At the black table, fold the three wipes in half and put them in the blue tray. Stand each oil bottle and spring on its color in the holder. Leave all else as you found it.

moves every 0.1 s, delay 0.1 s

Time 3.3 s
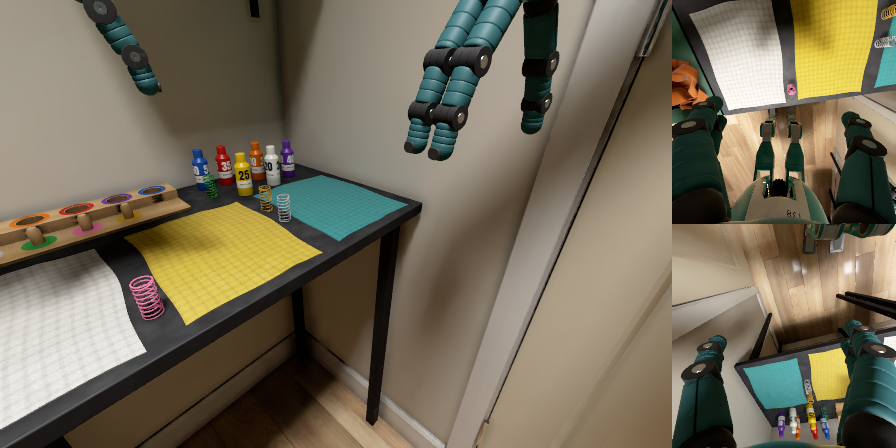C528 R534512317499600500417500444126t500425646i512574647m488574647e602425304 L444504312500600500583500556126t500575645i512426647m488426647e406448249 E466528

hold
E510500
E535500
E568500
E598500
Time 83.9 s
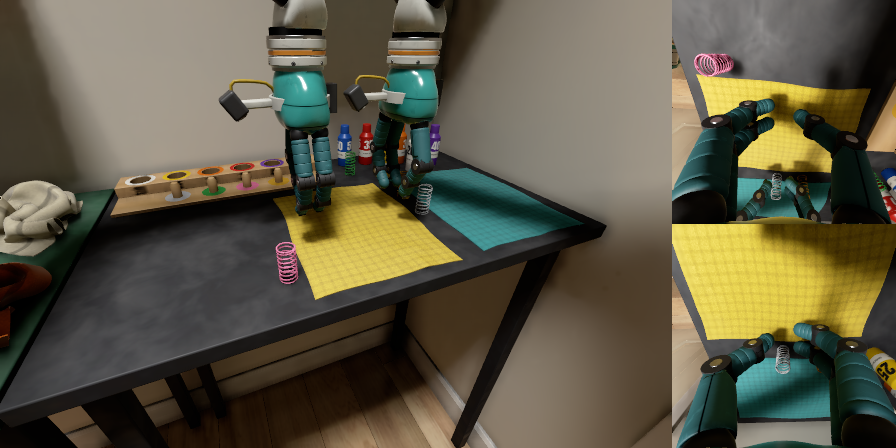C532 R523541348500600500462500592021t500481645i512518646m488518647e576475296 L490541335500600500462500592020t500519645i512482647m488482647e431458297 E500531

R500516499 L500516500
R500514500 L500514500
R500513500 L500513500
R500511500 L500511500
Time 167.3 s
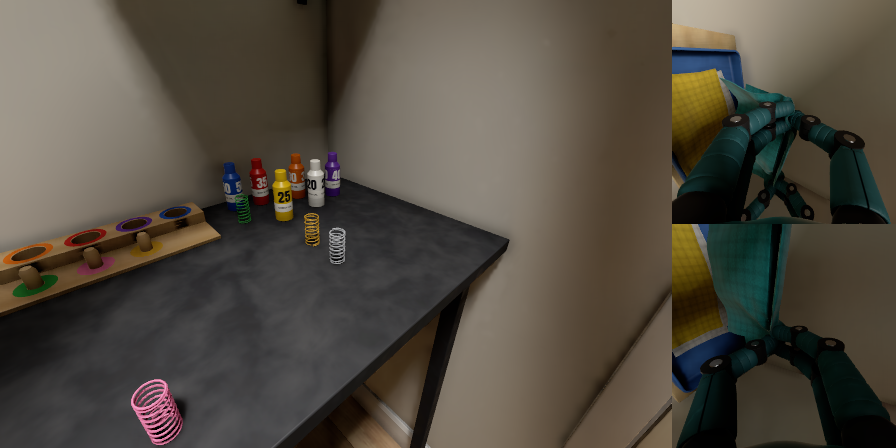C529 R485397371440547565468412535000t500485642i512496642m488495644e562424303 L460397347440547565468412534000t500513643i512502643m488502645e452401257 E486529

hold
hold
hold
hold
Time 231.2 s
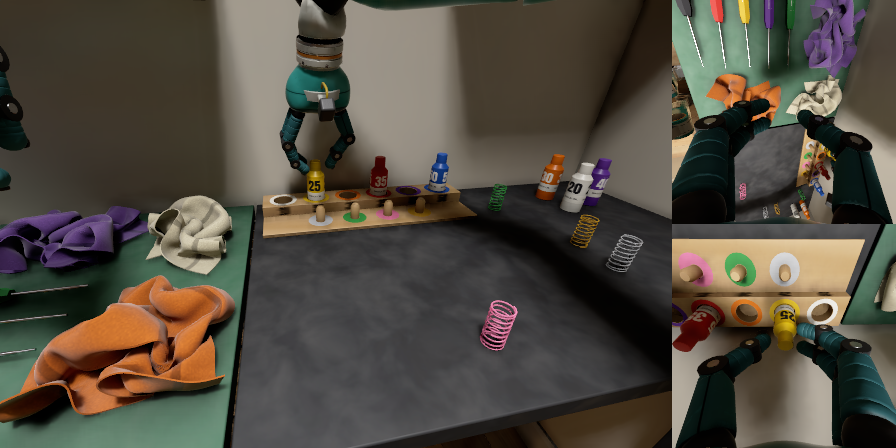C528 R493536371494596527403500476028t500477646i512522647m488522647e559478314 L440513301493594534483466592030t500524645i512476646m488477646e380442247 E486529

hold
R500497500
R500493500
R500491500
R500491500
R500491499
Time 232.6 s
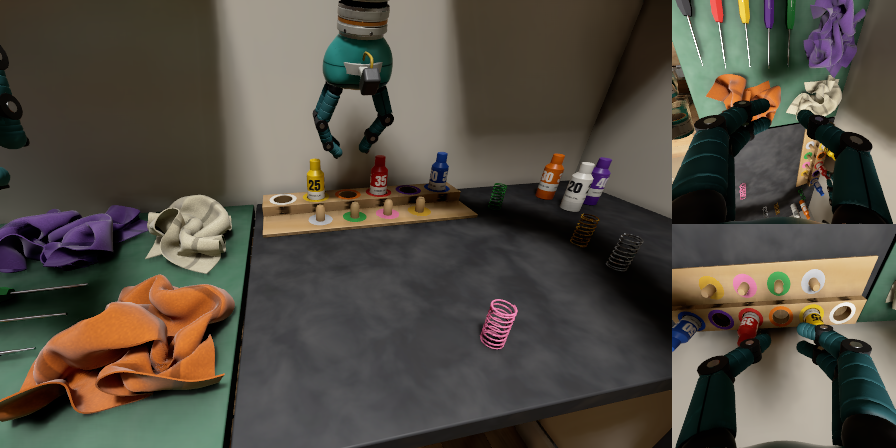C528 R506528366495596528402500481028t500477646i512522647m488522647e576473313 L440513301493594534483466592030t500524645i512476646m488477646e380442247 E486529

R536500493500501500500
R537500493500501500500
R538500494
R539500495500501500500
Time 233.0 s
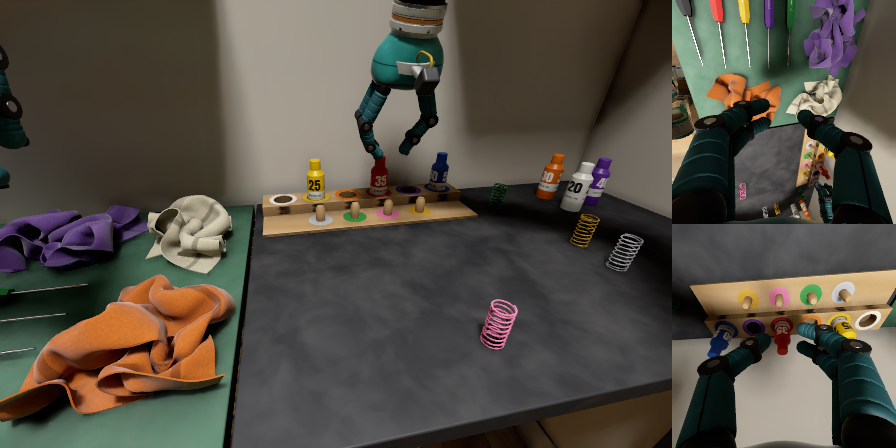C528 R523528363495596527402500483028t500477646i512522647m488522647e591473308 L440513301493594534483466592030t500524645i512476646m488477646e380442247 E486529

R539500496500502500500
R540500497e528490484
R539500499499501500500
R540500501
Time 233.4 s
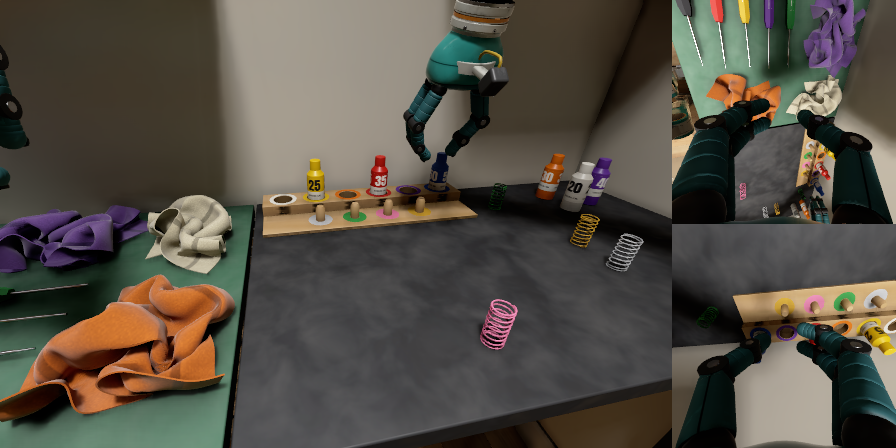C528 R541527361496596528401500484028t500477646i512522647m488522647e604470301 L440513301493594534483466592030t500524645i512476646m488477646e380442247 E486529

R540501502500501500500
R540500504
R540500506
R542500508
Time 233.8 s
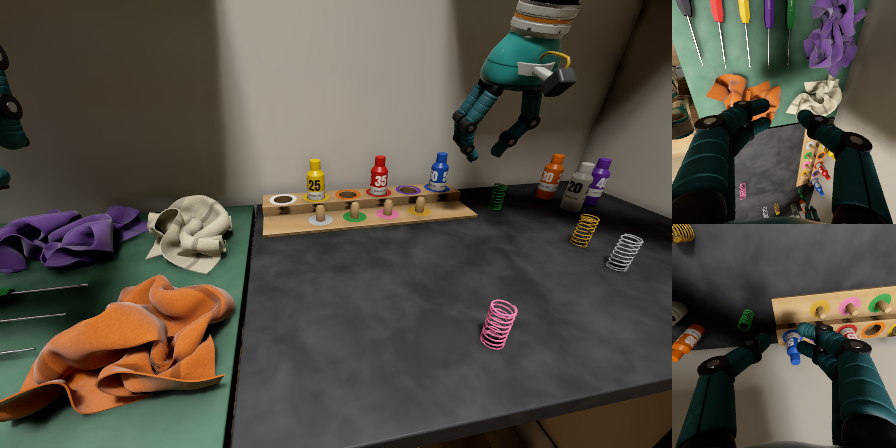C528 R558528362496596527401500486028t500477646i512522647m488522647e615466294 L440513301493594534483466592030t500524645i512476646m488477646e380442247 E486529

R544501508
R544501508
R544501508
R542501508
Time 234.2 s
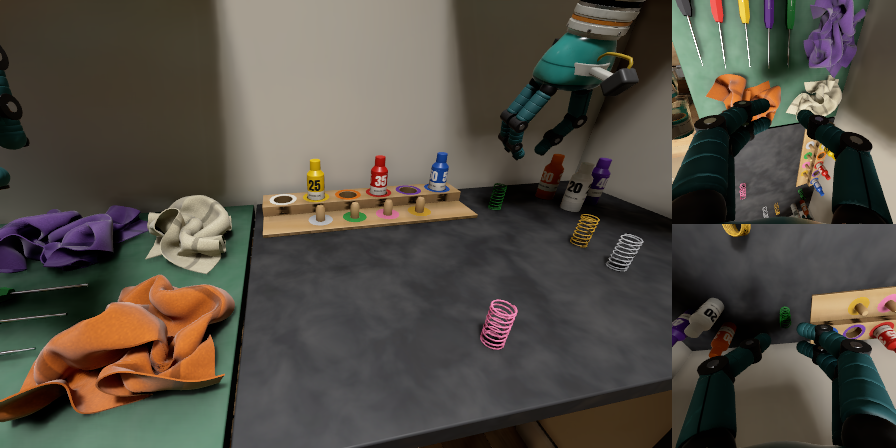C528 R577528365496596527401499486028t500477646i512522647m488522647e621464287 L440513301493594534483466592030t500524645i512476646m488477646e380442247 E486529

R539502508e506493492
R535503507
R531502506
R526503504
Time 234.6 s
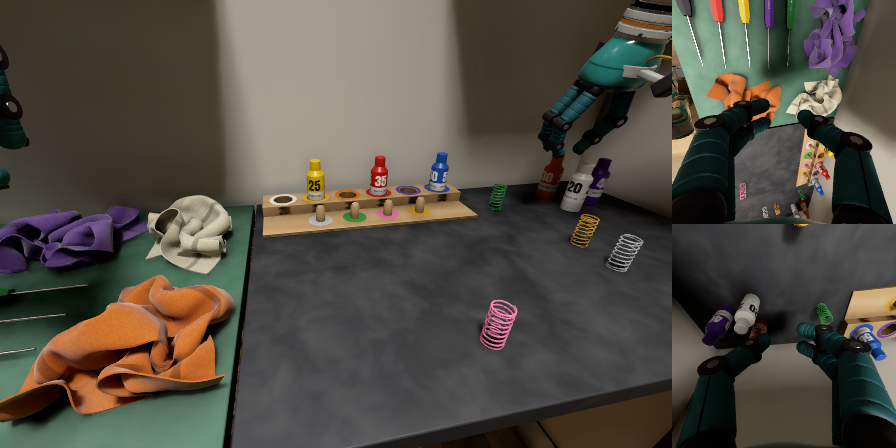C528 R595529369496596528401499486028t500477646i512522647m488522647e624461283 L440513301493594534483466592030t500524645i512476646m488477646e380442247 E486529

R521502505
R517504504
R513506503
R509509502
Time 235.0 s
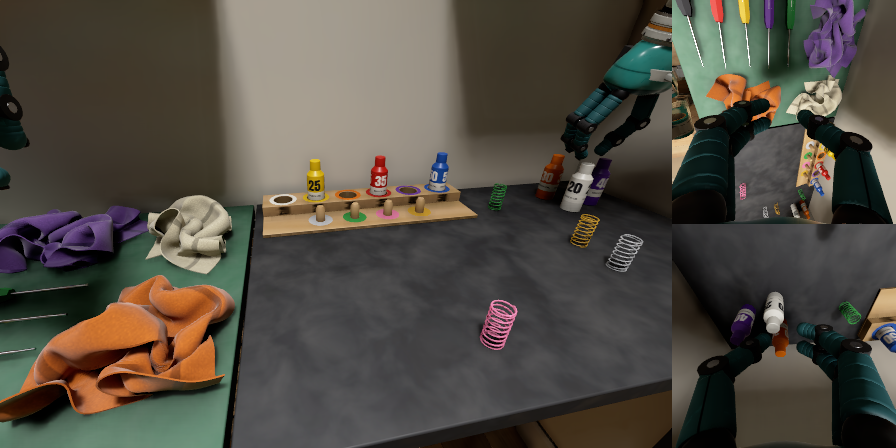C528 R605530370496596527401499486028t500477646i512522647m488522647e625462282 L440513301493594534483466592030t500524645i512476646m488477646e380442247 E486529

R505511502
R503511502
R501509501
R500508500
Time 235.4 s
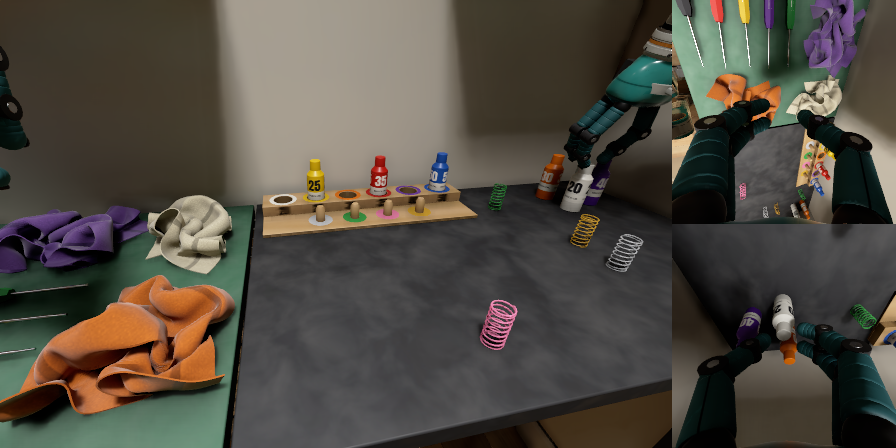C528 R607534371496596527401500486028t500477646i512522647m488522647e624464283 L440513301493594534483466592030t500524645i512476646m488477646e380442247 E486529

R500508500
R500505500
hold
hold
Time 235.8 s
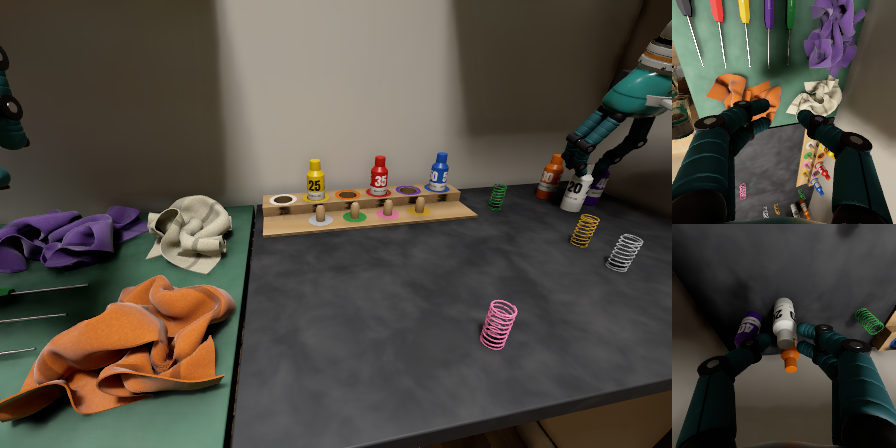C528 R608537371496596527401500486028t500477646i512522647m488522647e624466283 L440513301493594534483466592030t500524645i512476646m488477646e380442247 E486529

hold
Rt500506500i500495500m500495500
hold
Rt500506500i500495500m500495500
Rt500506500i500495500m500494500
